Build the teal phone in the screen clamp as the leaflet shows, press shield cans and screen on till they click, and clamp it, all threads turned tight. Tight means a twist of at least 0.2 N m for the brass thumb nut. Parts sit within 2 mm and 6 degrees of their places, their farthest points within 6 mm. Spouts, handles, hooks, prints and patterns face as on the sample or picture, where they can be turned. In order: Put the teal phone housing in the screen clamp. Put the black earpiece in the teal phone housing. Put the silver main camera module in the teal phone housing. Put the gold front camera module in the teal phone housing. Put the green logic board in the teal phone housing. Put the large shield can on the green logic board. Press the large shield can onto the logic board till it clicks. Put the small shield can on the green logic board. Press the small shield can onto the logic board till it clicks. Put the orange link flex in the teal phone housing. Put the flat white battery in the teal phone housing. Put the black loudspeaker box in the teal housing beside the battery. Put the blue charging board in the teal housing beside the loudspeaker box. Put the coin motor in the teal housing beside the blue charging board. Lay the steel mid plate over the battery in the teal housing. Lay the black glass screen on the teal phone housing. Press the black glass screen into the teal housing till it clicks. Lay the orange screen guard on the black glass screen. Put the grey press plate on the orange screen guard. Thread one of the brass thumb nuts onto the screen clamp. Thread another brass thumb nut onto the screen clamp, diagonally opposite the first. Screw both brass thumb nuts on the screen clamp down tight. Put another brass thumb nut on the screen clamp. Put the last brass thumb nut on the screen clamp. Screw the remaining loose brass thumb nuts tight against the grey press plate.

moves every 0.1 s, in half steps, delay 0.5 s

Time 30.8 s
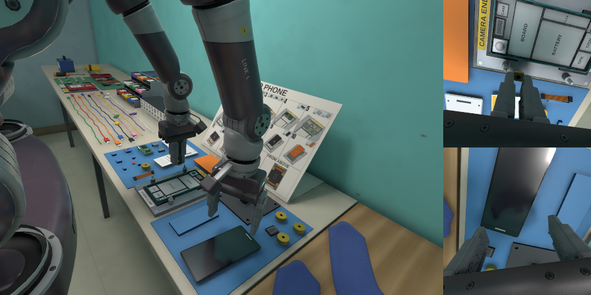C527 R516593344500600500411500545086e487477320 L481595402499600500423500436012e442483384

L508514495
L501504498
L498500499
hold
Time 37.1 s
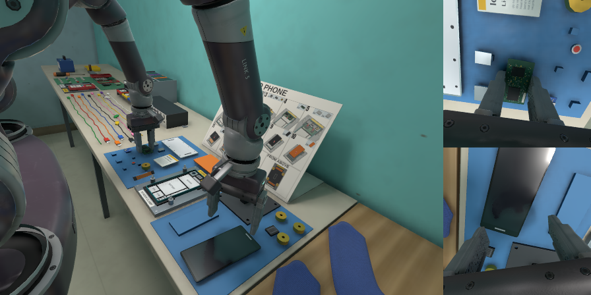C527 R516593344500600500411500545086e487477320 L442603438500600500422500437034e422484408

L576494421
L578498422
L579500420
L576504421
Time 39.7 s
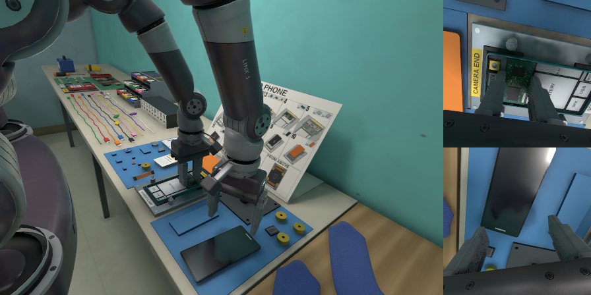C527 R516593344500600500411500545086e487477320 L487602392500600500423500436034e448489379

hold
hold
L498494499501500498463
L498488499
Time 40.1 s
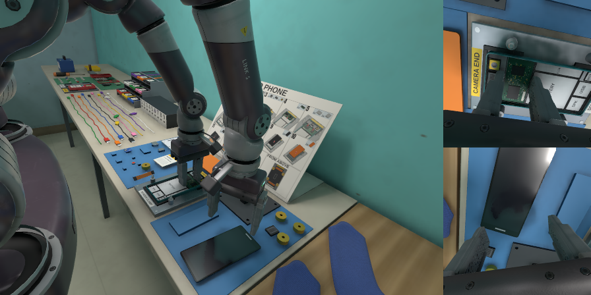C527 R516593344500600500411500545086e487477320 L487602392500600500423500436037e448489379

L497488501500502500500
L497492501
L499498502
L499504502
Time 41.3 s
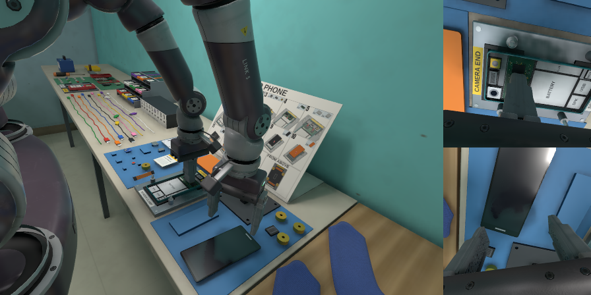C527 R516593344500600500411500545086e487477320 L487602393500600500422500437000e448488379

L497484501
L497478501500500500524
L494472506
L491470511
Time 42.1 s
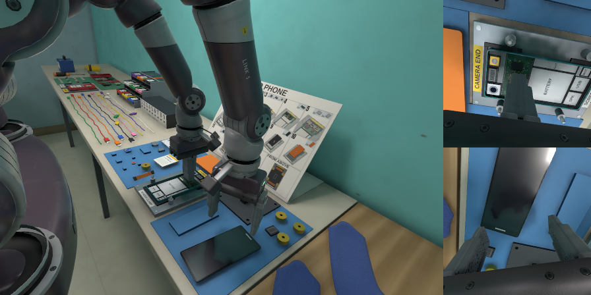C527 R516593344500600500411500545086e487477320 L486598393500600500422500437018e445485379

hold
hold
L505496492500500500476
L512500484
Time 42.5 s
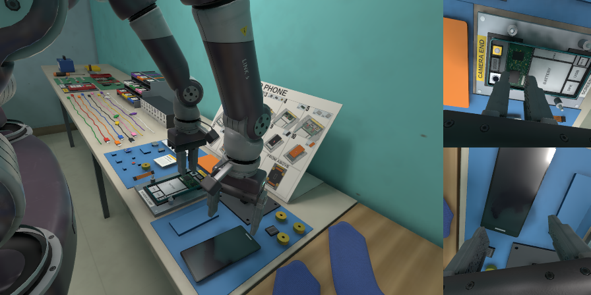C527 R516593344500600500411500545086e487477320 L484596395500600500422500437024e444484380

L511514486
L505528492
L502524497
L500514500
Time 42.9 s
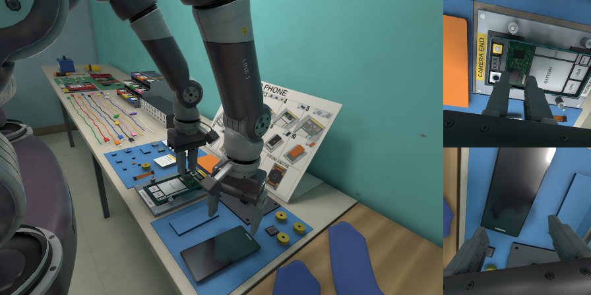C527 R516593344500600500411500545086e487477320 L485596395500600500422500437019e444484379

L498508499
L497504498
L497502498
L495500497
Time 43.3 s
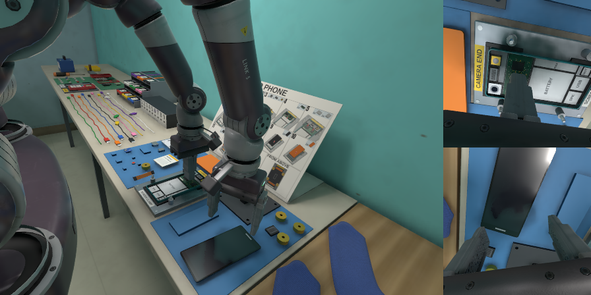C527 R516593344500600500411500545086e487477320 L487600393500600500422500437000e447487379

hold
hold
L497494501
L497490501
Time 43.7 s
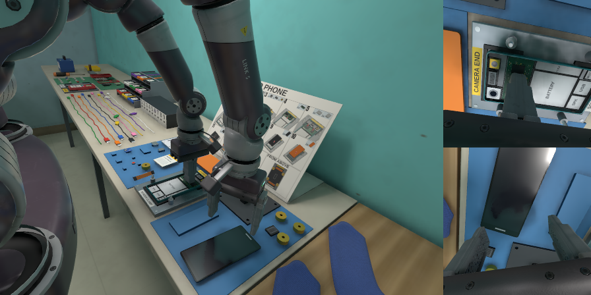C527 R516593344500600500411500545086e487477320 L487602393500600500422500437000e448488379

L498484499
L497478501500500500524
L494472506
L492470509
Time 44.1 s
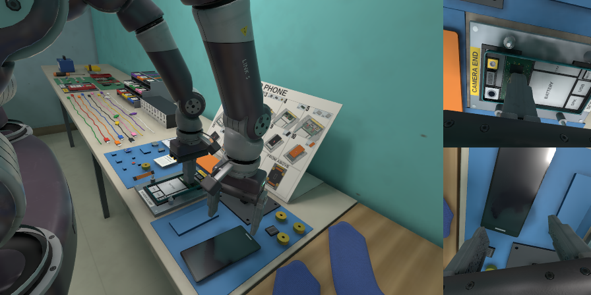C527 R516593344500600500411500545086e487477320 L486602392500600500422500437000e447488379

L488484511
L488498511
L493504507
hold
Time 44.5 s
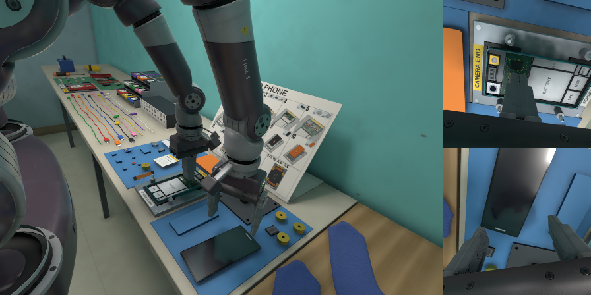C527 R516593344500600500411500545086e487477320 L486597393500600500422500437024e445485379

hold
hold
L505496492500500500476
L514500485
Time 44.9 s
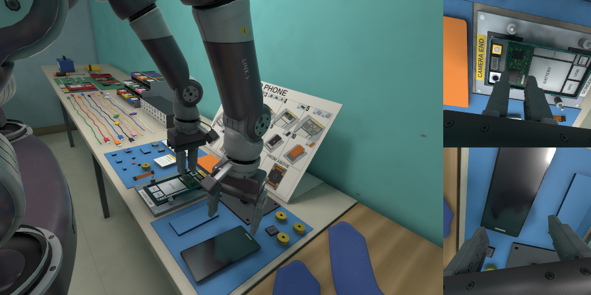C527 R516593344500600500411500545086e487477320 L484596395500600500422500437024e444484380

L513514487
L507528493
L502524497
L498514499
L496508500
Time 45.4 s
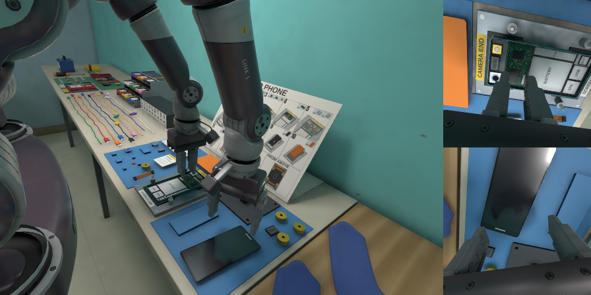C527 R516593344500600500411500545086e487477320 L485596394500600500422500437000e445484379

L497504498
L497502498
L495500497
hold
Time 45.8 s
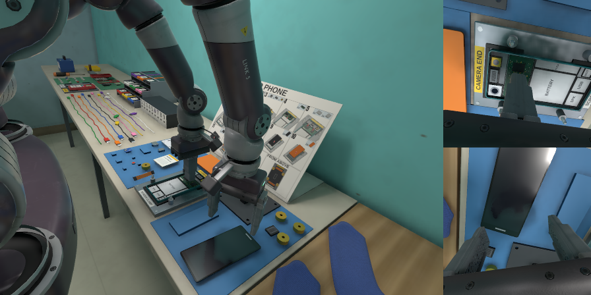C527 R516593344500600500411500545086e487477320 L487600393500600500422500437000e447487379

hold
L498494499
L498490499
L497484501
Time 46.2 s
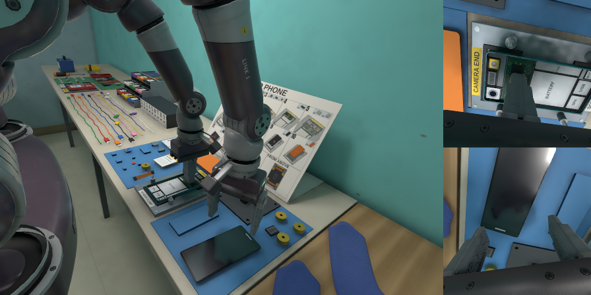C527 R516593344500600500411500545086e487477320 L487602393500600500422500437000e447488379

L497478501500500500524
L494472506
L492470509
L488484511
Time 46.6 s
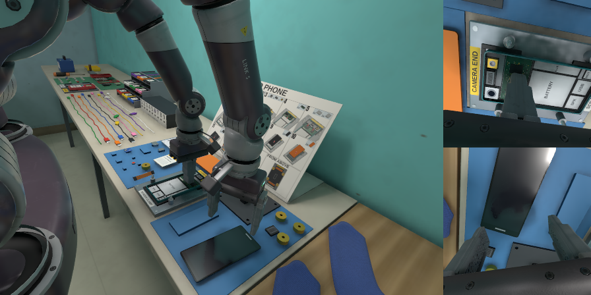C527 R516593344500600500411500545086e487477320 L486601392500600500422500437000e447487379

L488498511
L493504507
hold
hold
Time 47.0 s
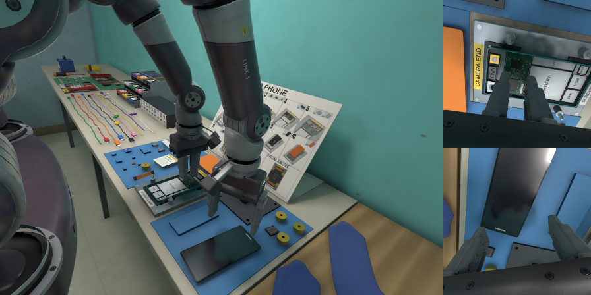C527 R516593344500600500411500545086e487477320 L486597393500600500422500437024e445485379

hold
L492488509
L482480524501500498506
L465480549
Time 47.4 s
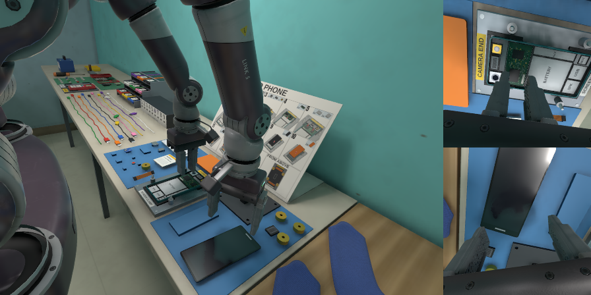C527 R516593344500600500411500545086e487477320 L484596395500600500422500437024e444484380

L450484572
L441490586
L439494589
L437498588
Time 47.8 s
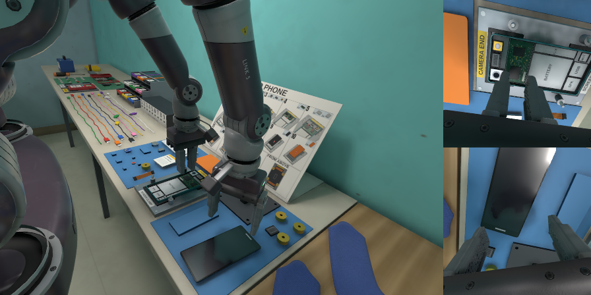C527 R516593344500600500411500545086e487477320 L483594398500600500422500437030e442482381

L437498588
L436498590
L439500589
L441506586
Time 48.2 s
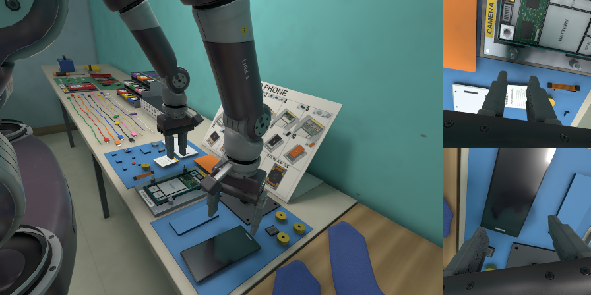C527 R516593344500600500411500545086e487477320 L471592415501600500422501437030e434480390

L444512581
L454520565
L466526550
L478530531
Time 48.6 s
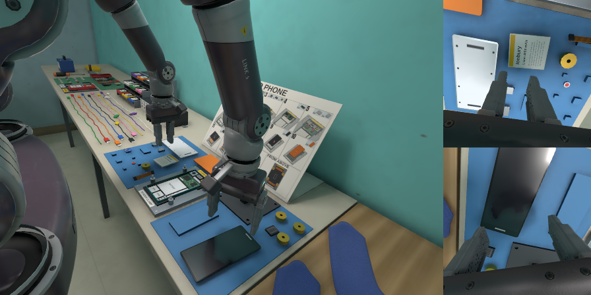C527 R516593344500600500411500545086e487477320 L458592434501600500422501437030e427481401

L489528514
L495516504502500501500
hold
hold
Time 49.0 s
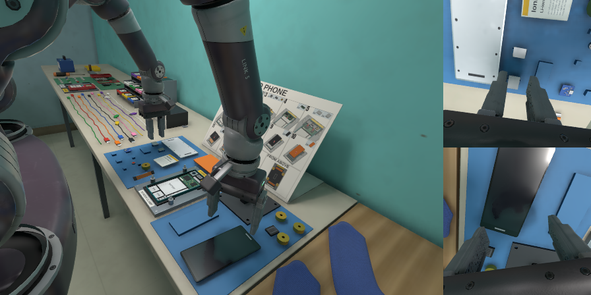C527 R516593344500600500411500545086e487477320 L448596449501600500422500437030e422486410

hold
hold
L501506498
L501512498
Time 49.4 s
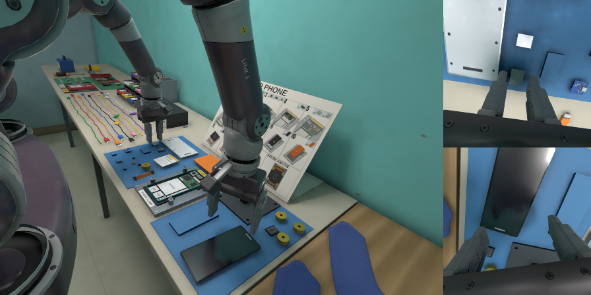C527 R516593344500600500411500545086e487477320 L446600451500600500422500437030e422489413

L500514500
L498512499
hold
L499500497
hold
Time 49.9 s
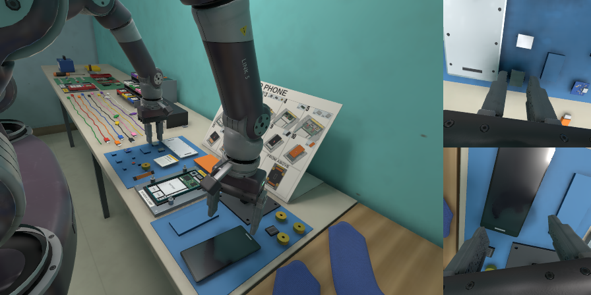C527 R516593344500600500411500545086e487477320 L446602451500600500422500437030e423490413

L499498497500500500486
hold
hold
hold
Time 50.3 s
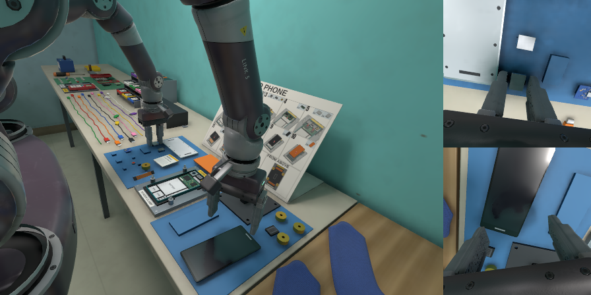C527 R516593344500600500411500545086e487477320 L446604451500600500422500437030e423491414

L499490497500500500496
L503474495
L515456476
L532446449
L547452426
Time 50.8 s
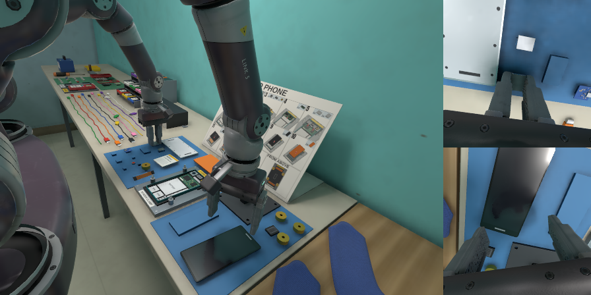C527 R516593344500600500411500545086e487477320 L446604451500600500422500437020e423491414

L557470413
L562486409
L564496406
L563498405
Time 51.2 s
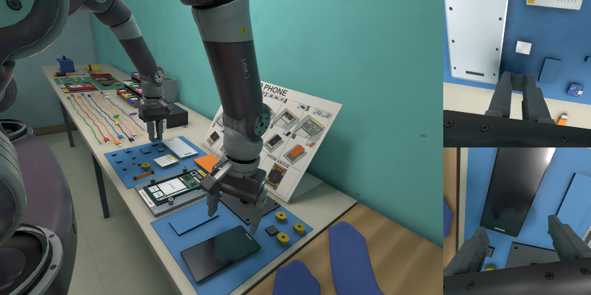C527 R516593344500600500411500545086e487477320 L450596446500600501422501437020e424485408

L563498405
L562502406
L561510408
L554516418
